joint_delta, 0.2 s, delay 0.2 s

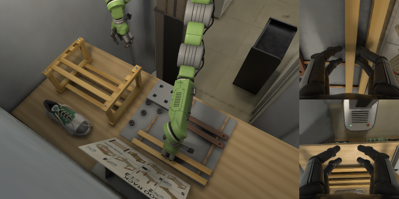R joints -17 -58 41 125 126 140 53, 222 -155 145, 0 0 -100, 0 100 0, 42, tips 18 -29 147, 18 29 147, -18 29 147, -18 -28 147. L joints 20 24 23 37 149 101 -49, 563 376 29, -1 0 -100, 100 4 -1, 33, tips 18 25 147, 18 -25 146, -18 -25 147, -18 24 146. Torso joints 827. Base. Camera 835 484 1024, -39 -31 -87, -56 83 -4

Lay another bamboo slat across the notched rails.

R500500500500500500500499i500501500m500500500r500500500 L501498501501499500499491t500495500i500504500m500505500r500495500 B500500500
